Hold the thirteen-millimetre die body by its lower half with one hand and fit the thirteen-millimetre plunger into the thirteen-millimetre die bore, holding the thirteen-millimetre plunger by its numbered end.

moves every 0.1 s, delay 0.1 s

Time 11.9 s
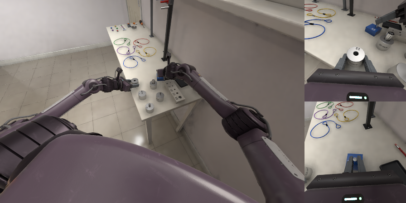C555 R517622395485564575598500519012e573579280 L470632379559553561572500430050e386590274

R500489499e499492503
R500483499
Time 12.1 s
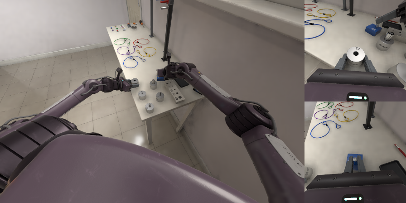C555 R517621395485564575598500519012e574575280 L470632379559553561572500430050e386590274

R498478498500498499500
R491476495500494499500
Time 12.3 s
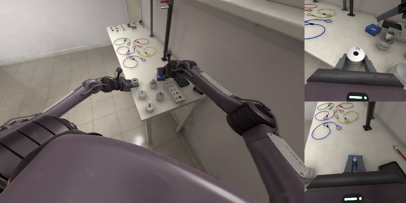C555 R517618395485565575598500519012e574574281 L470632379559553561572500430050e386590274

R481476493499490500500
R469478490499487500500
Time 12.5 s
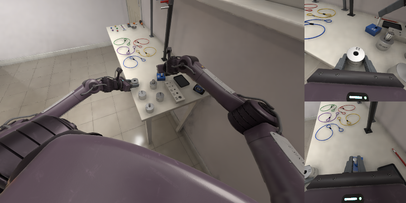C555 R515613394483565574597499523012e574572281 L470632379559553561572500430050e386590274

R461482487499485500500
R457488485499485500500
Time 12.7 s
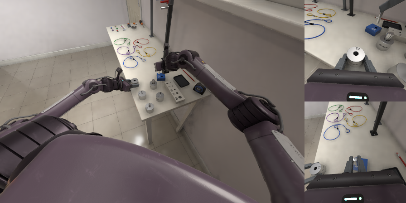C555 R508608392476566572595499533012e573570283 L470632379559553561572500430050e386590274

R456492485499484500500
R455495485500484500500
